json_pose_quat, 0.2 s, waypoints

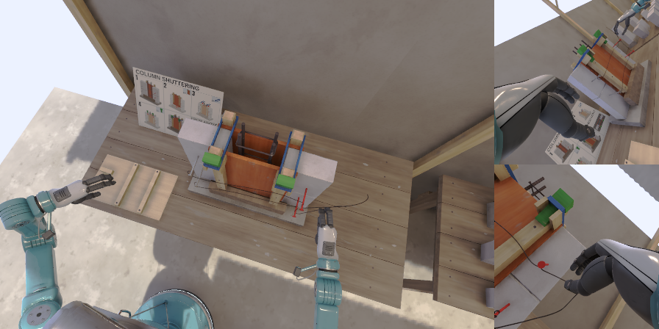R 678 -466 347, 81 11 -58, 57 13 81, 22, tips 15 28 125, 22 65 125, 5 65 125. L 556 236 363, 50 -28 -82, -57 61 -56, 66, tips 15 -6 125, 21 -87 126, 4 -87 126. Base. Camera 459 -261 1203, 35 8 -93, 29 -96 2
{"right": {"position": [0.678, -0.466, 0.347], "rotation": [0.309, 0.567, 0.686, 0.337], "gripper": 0.022, "thumb": [0.015, 0.028, 0.125], "index": [0.022, 0.065, 0.125], "middle": [0.005, 0.065, 0.125]}, "left": {"position": [0.556, 0.236, 0.363], "rotation": [0.182, -0.375, 0.877, -0.239], "gripper": 0.066, "thumb": [0.015, -0.006, 0.125], "index": [0.021, -0.087, 0.126], "middle": [0.004, -0.087, 0.126]}, "base": [0.000, 0.000, 0.000]}

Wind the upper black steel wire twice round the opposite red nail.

{"right": {"position": [0.683, -0.465, 0.342], "rotation": [0.331, 0.559, 0.692, 0.314], "thumb": [0.015, 0.027, 0.124], "index": [0.022, 0.065, 0.126], "middle": [0.005, 0.066, 0.125]}, "left": {"position": [0.555, 0.236, 0.363], "rotation": [0.181, -0.380, 0.875, -0.238], "thumb": [0.015, -0.005, 0.125], "middle": [0.005, -0.087, 0.126]}, "base": [0.000, 0.000, 0.001]}
